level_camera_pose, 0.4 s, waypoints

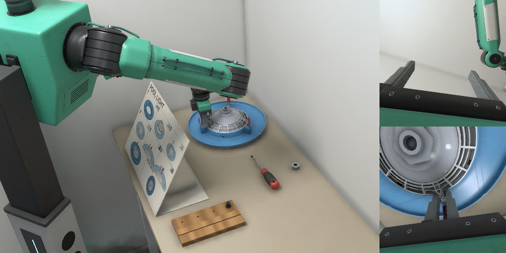R -62 1155 1643, 1 100 -1, 21 -1 -98, 13. L -298 796 1609, 95 -27 14, 27 96 2, 110. Base. Camera 1202, -6 58 81, 99 10 0
R485789661501600499521499402013 L426699652595473514527596502110 B500500500

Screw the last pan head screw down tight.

R484789662501600500574499432013
